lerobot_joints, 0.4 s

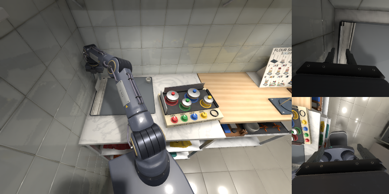R joints -33 16 10 68 -18 109 39, 368 -79 464, 0 0 -100, 0 -100 0, 110. L joints 92 52 -38 32 30 77 -40, -96 823 105, -15 5 -99, 93 -33 -16, 35. Torso joints 531. Base. Head 68 52. Camera -1 72 718, 23 57 -79, 93 -37 0
{"right_j1.pos": -32.6, "right_j2.pos": 15.9, "right_j3.pos": 10.4, "right_j4.pos": 68.3, "right_j5.pos": -18.4, "right_j6.pos": 109.2, "right_j7.pos": 38.8, "right_grip.pos": 100, "left_j1.pos": 92.1, "left_j2.pos": 51.8, "left_j3.pos": -38.4, "left_j4.pos": 32.3, "left_j5.pos": 30.4, "left_j6.pos": 76.6, "left_j7.pos": -40.0, "left_grip.pos": 32, "t1.pos": 531.2, "forward.pos": 0.0, "left.pos": 0.0, "turn_left.pos": 0.0, "pan.pos": 68.0, "tilt.pos": 52.1}

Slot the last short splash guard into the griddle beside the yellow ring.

{"right_j1.pos": -32.6, "right_j2.pos": 15.9, "right_j3.pos": 10.3, "right_j4.pos": 68.3, "right_j5.pos": -18.4, "right_j6.pos": 109.2, "right_j7.pos": 38.8, "right_grip.pos": 100, "left_j1.pos": 92.0, "left_j2.pos": 54.6, "left_j3.pos": -37.6, "left_j4.pos": 33.2, "left_j5.pos": 30.6, "left_j6.pos": 73.0, "left_j7.pos": -39.8, "left_grip.pos": 32, "t1.pos": 531.2, "forward.pos": 0.1, "left.pos": 0.0, "turn_left.pos": 0.0, "pan.pos": 67.8, "tilt.pos": 52.0}
